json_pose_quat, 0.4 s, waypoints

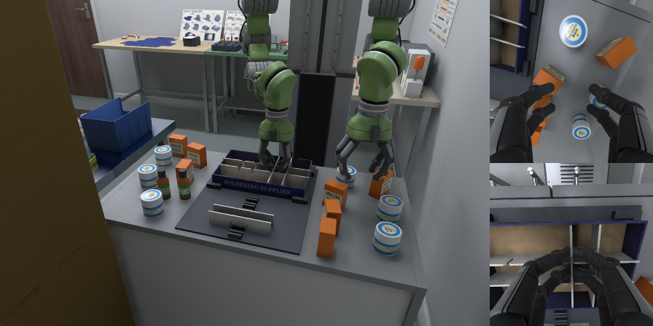R 415 -53 38, 0 1 -100, -1 100 1, 0, tips 18 -6 146, 18 7 146, -18 7 146, -18 -6 146. L 500 173 109, 0 0 -100, -27 96 0, 52, tips 18 34 146, 18 -34 146, -18 -34 146, -18 34 147. Base. Camera 1230 110 522, -83 -26 -50, -30 96 -1
{"right": {"position": [0.415, -0.053, 0.038], "rotation": [0.001, 0.004, -1.000, -0.006], "gripper": 0.000, "thumb": [0.018, -0.006, 0.146], "index": [0.018, 0.007, 0.146], "middle": [-0.018, 0.007, 0.146], "ring": [-0.018, -0.006, 0.146]}, "left": {"position": [0.500, 0.173, 0.109], "rotation": [0.002, -0.134, 0.991, -0.001], "gripper": 0.052, "thumb": [0.018, 0.034, 0.146], "index": [0.018, -0.034, 0.146], "middle": [-0.018, -0.034, 0.146], "ring": [-0.018, 0.034, 0.147]}, "base": [0.000, 0.000, 0.000]}

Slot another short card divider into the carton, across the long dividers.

{"right": {"position": [0.415, -0.053, 0.037], "gripper": 0.002, "thumb": [0.018, -0.010, 0.146], "index": [0.018, 0.009, 0.146], "middle": [-0.018, 0.009, 0.145], "ring": [-0.018, -0.009, 0.145]}, "left": {"position": [0.501, 0.173, 0.109], "gripper": 0.051, "ring": [-0.018, 0.034, 0.146]}}
